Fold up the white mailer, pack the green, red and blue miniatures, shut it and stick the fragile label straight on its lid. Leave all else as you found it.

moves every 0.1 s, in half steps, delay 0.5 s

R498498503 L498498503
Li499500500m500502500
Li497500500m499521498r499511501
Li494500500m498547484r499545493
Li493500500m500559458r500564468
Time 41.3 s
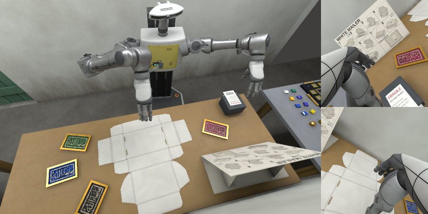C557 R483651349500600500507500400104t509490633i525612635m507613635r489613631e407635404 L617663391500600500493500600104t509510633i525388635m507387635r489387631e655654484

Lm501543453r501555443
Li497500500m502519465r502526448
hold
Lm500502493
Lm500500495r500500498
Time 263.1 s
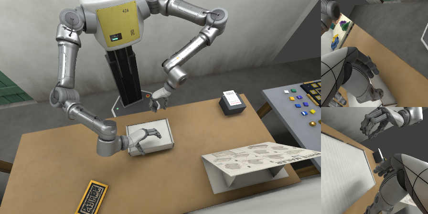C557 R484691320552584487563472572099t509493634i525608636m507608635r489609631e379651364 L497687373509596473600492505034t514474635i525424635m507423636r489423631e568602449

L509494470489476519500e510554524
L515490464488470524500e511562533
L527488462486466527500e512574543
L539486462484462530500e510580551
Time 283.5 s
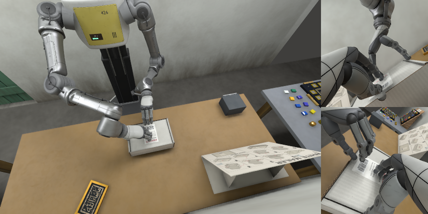C557 R468696332496600506599503514095t510496633i525607635m506608635r489607631e376640375 L478693353510571430493571570014t516465635i525434636m506435635r489434631e492698487

R496528517 L588452518t498510500i500489500m500489500r500490500e584454516
R498524506 L578456518t498511500i500489500m500489500r500489500e570454518
R496512502 L562462517t498511500i500489500m500489500r500489500e556460515
R493506503m500502501 L545472512t498511500i500489500m500489500r500489500e539470511
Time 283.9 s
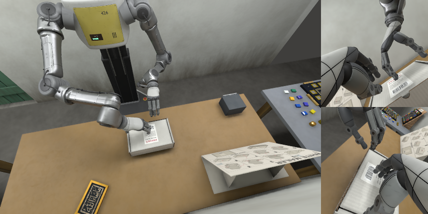C557 R466692341494600506599505513094t510496633i525607635m505606635r489607631e369642374 L490682361509571430493571570015t516465635i525434635m506434635r489433631e505694493

R493482503 L523486506t498512500i500489500m500489500r500489500e519486504
R489454502 L506494502t498510500i500490500m500490500r500490500e506496499
R469432505 Lm500494500e501502496
R445426512
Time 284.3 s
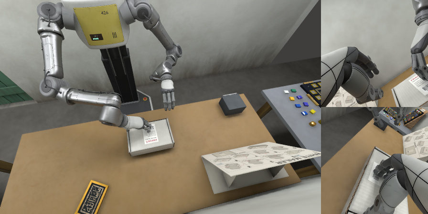C557 R466696344495600506599504513094t510496633i525607635m507605634r489607631e366646376 L508672365509571430493571570039t514477635i525421636m506421636r489421631e524684497

R422440516
R412454516
R416464514
R426470514e433484501
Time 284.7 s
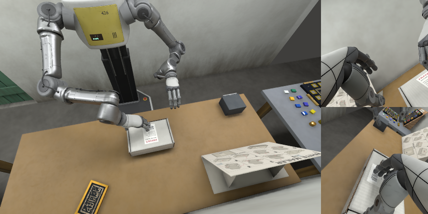C557 R464690344494600506599505513095t510496633i525607635m507607635r489607631e365644375 L513670366509571430493570571066t512490635i525408636m506408636r489407631e529679499

R440474512
R454480509
R472488505
hold
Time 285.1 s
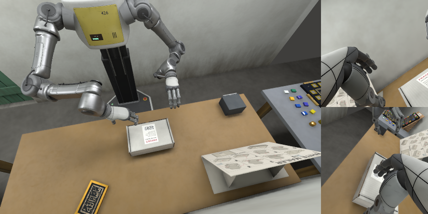C557 R448678348495600506599505513095t510496633i525607635m507607635r489607631e349641373 L513669366509571430493571570069t512492634i525406636m506407636r489406631e529680499

hold
hold
hold
R498498503
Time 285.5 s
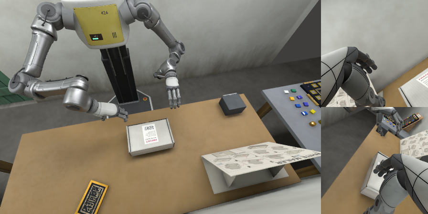C557 R437674350494600506599505513095t510496633i525607635m507607635r489607631e336639374 L513669366510571430493571570069t512492634i525406636m506407636r489406631e529679499

R496498502
L497498505
R496498502
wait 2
L497498500
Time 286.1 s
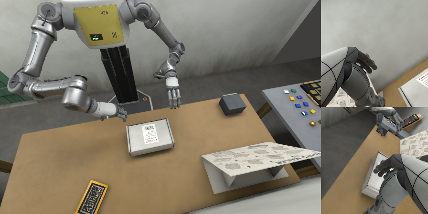C557 R436673350494600507599505513095t510496633i525607635m507607635r489607631e335638374 L513669366510571430493571570069t512492634i525406636m506407636r489406631e529679499

hold
hold
hold
hold
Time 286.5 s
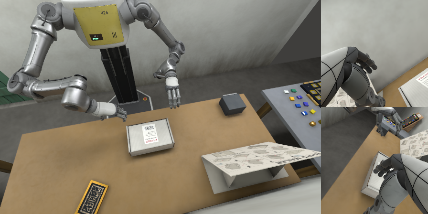C557 R436673350494600506599505513095t510496633i525607635m507607635r489607631e335638374 L513669367510571430493571570069t512492634i525406636m506407636r489406631e529679500

hold
hold
hold
hold
hold
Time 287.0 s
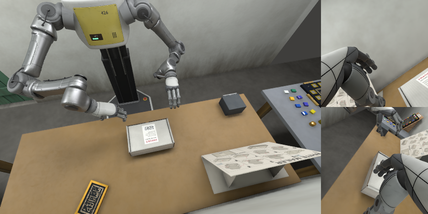C557 R436673350494600507599505513095t510496633i525607635m507607635r489607631e335638374 L513669366510571430493571570069t512492634i525406636m506407636r489406631e529680500

hold
hold
hold
hold
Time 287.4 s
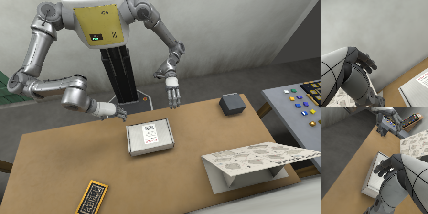C557 R436673350494600506599505513095t510496633i525607635m507607635r489607631e335638374 L513669366510571430493571570069t512492634i525406636m506407636r489406631e529680500

done
